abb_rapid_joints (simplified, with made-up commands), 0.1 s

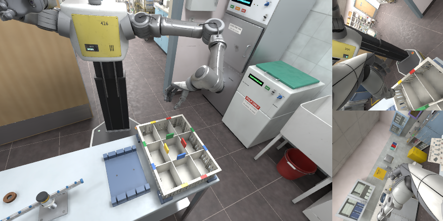R joints 107 66 -60 137 -145 92 8, 559 -68 695, 73 67 14, 69 -72 -9, 104, tips 9 -10 133, 25 112 135, 7 113 135, -11 113 131. L joints 61 86 -80 94 -48 85 21, 466 358 257, 18 -38 -91, 95 31 6, 50, tips 13 -18 134, 25 -85 136, 7 -84 136, -11 -84 131. Torso joints 835. Camera 1061 145 787, -70 21 -68, 20 97 10
T_ROB_R: MoveAbsJ [107.2,65.5,-60.5,136.7,-145.2,91.8,7.8], v10, fine, tool0;
T_ROB_R: g_MoveTo 103.7;
T_ROB_R: Set_thumb [8.8,-9.9,133.1];
T_ROB_R: Set_index [24.9,112.2,134.9];
T_ROB_R: Set_middle [6.5,112.7,135.3];
T_ROB_R: Set_ring [-11.4,113.1,131.4];
T_ROB_L: MoveAbsJ [61.4,85.7,-79.5,94.4,-47.6,85.1,20.6], v10, fine, tool0;
T_ROB_L: g_MoveTo 49.9;
T_ROB_L: Set_thumb [13.2,-18.0,134.2];
T_ROB_L: Set_index [25.1,-84.6,135.6];
T_ROB_L: Set_middle [6.6,-83.5,135.7];
T_ROB_L: Set_ring [-11.4,-83.8,130.9];
Set_torso [835.1];

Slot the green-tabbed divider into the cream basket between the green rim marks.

T_ROB_R: MoveAbsJ [107.1,65.5,-60.5,136.5,-145.3,91.8,7.8], v10, fine, tool0;
T_ROB_L: MoveAbsJ [61.1,87.0,-79.2,96.1,-47.1,85.4,20.9], v100, fine, tool0;
T_ROB_L: Set_thumb [12.8,-17.7,134.2];
T_ROB_L: Set_index [25.1,-84.3,135.6];
T_ROB_L: Set_middle [6.2,-83.2,135.7];
T_ROB_L: Set_ring [-11.4,-84.0,130.9];
